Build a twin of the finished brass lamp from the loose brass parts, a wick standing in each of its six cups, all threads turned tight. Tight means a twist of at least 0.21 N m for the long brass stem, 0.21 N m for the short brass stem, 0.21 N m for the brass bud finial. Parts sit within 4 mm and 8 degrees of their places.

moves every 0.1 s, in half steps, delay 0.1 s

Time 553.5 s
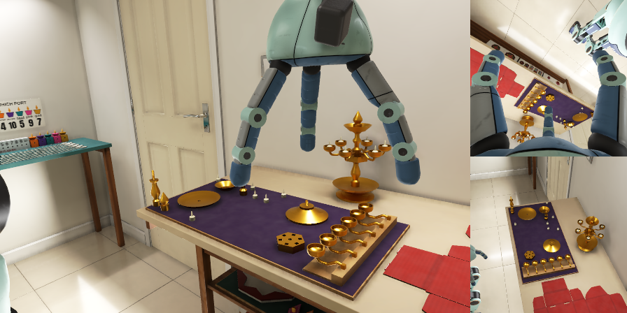C516 R516525324500600500421500561142t500418647i571541647m429541647e433447341

hold
B504501500
B513505500
B525510500
B537515500
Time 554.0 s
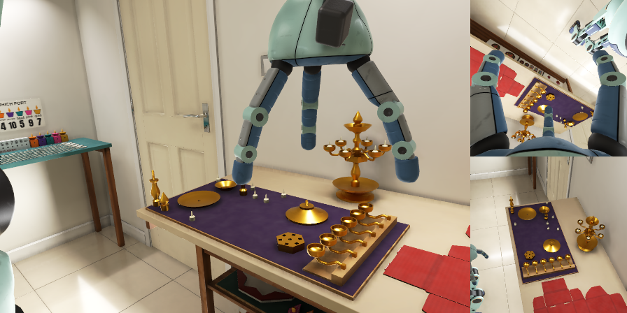C516 R518525328500600500421500561142t500418647i571541647m429541647e435447346

B547518500
B553520499
B557522499
B557523500
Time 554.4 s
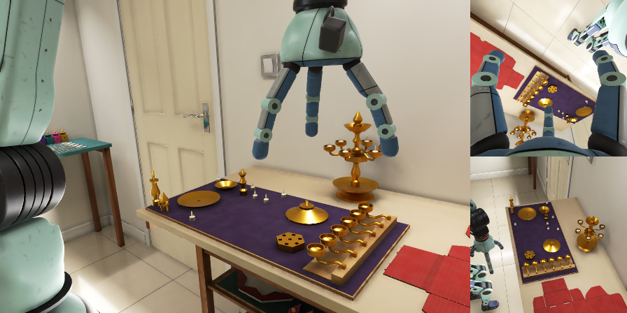C516 R525525352500600500421500561142t500418647i571541647m429541647e441447369

B555522500
B548519499
B542516499
B531512500
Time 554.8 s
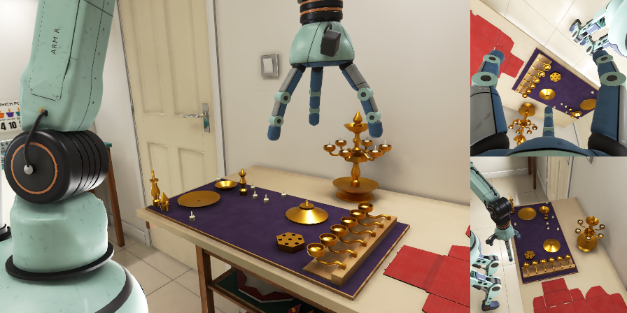C516 R531525375500600500421500562142t500418647i571541647m429541647e448447392

B519507500
hold
hold
hold
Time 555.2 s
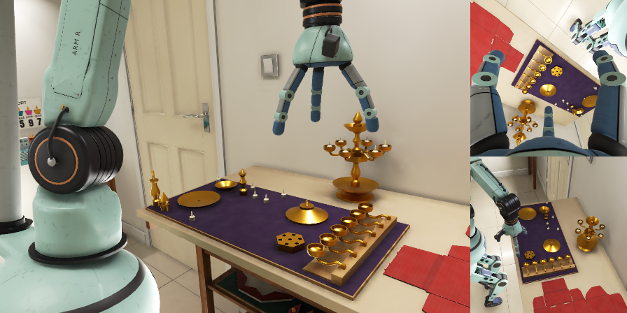C516 R533525380500600500421500562142t500418647i571541647m429541647e450447397

hold
hold
hold
hold
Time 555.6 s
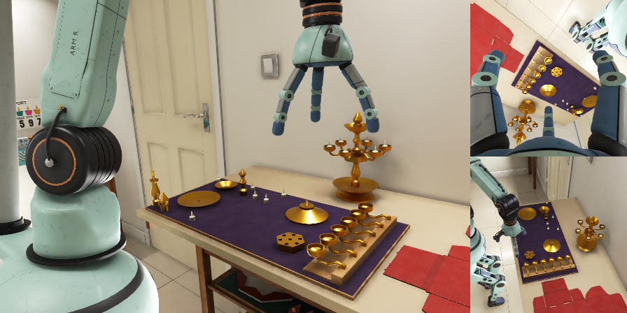C516 R533525380500600500421500562142t500418647i571541647m429541647e449447397

R495478509
R487462524500498500500
R468490555500494500500
R452534582500492500500
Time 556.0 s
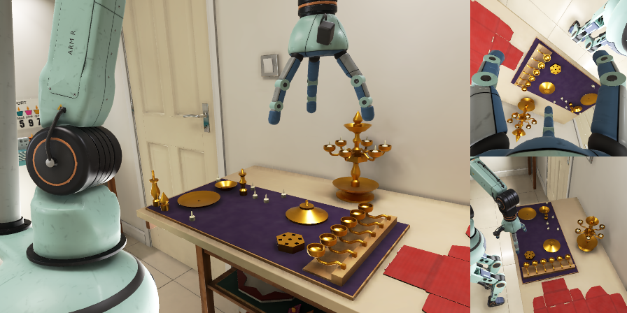C516 R529521386500600500420501560142t500418647i571541647m429541647e445446398

R444554594500490500500
R444556594501490502500
R444556594501490502500
R443556597502490499500
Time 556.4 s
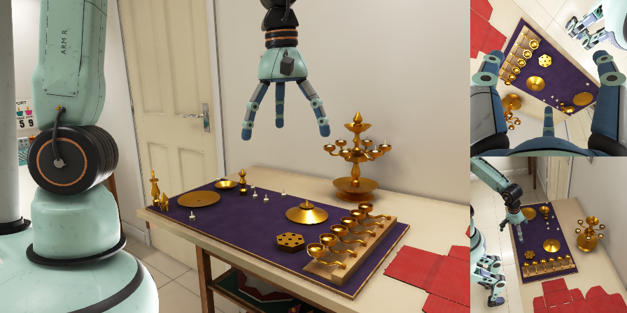C516 R517534407500600499416501554142t500418647i571541647m429541647e436444400

R442558598502488499500
R443556595503488501500
R442558598503490501500
R443556597503490501500
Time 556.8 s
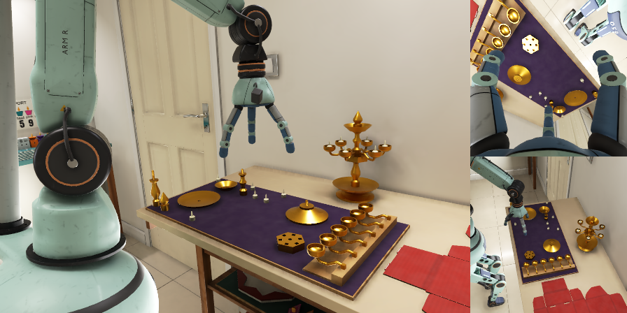C516 R505546428501600499411501546142t500418647i571541647m429541647e433444399

R443558597503490501500
R442560598503490501500
R443558597503490501500
R444558599503490501500
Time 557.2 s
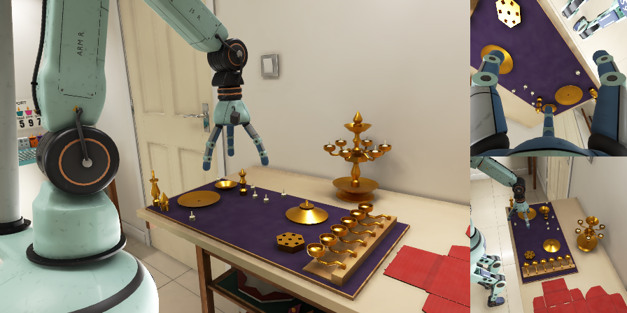C516 R492559449501600499408501539142t500418647i571541647m429541647e439445404

R443558597503490501500
R443558597503490501500
R445558596503490501500
R445558596503488501500
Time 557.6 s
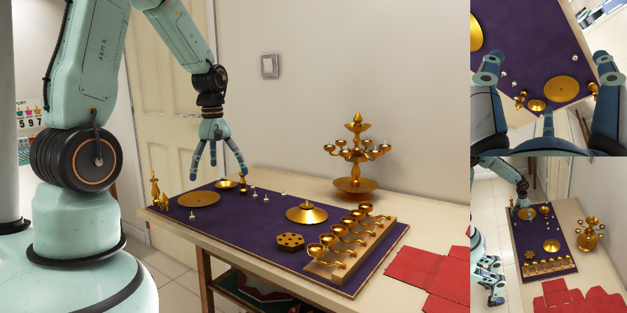C516 R480572470501600499405501532142t500418647i571541647m429541647e446450418

R443560597503488501500
R445560596503490501500
R447560591501490502500
R455558578501492502500
